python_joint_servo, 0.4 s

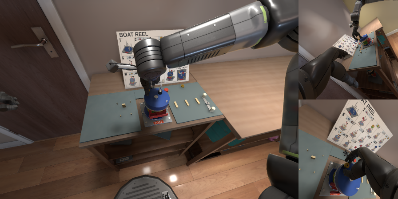R joints 138 26 -119 116 80 -75 101, 486 -96 132, -2 -6 -100, 97 -23 -1, 26, tips 15 27 124, 23 67 126, 6 68 125, -10 40 65, -21 39 58. L joints 88 100 -71 109 154 -62 -68, 388 345 186, 21 -45 -86, -37 78 -50, 96, tips 15 12 123, 21 -106 124, 4 -106 125, -13 -107 122, -28 -104 102. Torso joints 182. Base. Head -13 40. Camera 156 -17 460, 63 -17 -76, -22 -97 4
right.servo_j([2.409, 0.446, -2.074, 2.033, 1.402, -1.306, 1.769])
right.gripper.move(0.026)
right.move_thumb(0.015, 0.027, 0.124)
right.move_index(0.023, 0.067, 0.126)
right.move_middle(0.006, 0.068, 0.125)
right.move_ring(-0.010, 0.040, 0.065)
right.move_little(-0.021, 0.039, 0.058)
left.servo_j([1.541, 1.740, -1.244, 1.895, 2.682, -1.079, -1.191])
left.gripper.move(0.096)
left.move_thumb(0.015, 0.012, 0.123)
left.move_index(0.021, -0.106, 0.124)
left.move_middle(0.004, -0.106, 0.125)
left.move_ring(-0.013, -0.107, 0.122)
left.move_little(-0.028, -0.104, 0.102)
torso.move(0.182)
base.move(0.000, 0.000, 0.000)
head.move(-0.227, 0.697)

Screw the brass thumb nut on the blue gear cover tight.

right.servo_j([2.339, 0.714, -2.033, 2.025, 1.524, -0.889, 0.764])
right.move_index(0.024, 0.068, 0.126)
right.move_little(-0.021, 0.040, 0.059)
left.servo_j([1.542, 1.741, -1.243, 1.893, 2.683, -1.082, -1.192])
head.move(-0.230, 0.697)
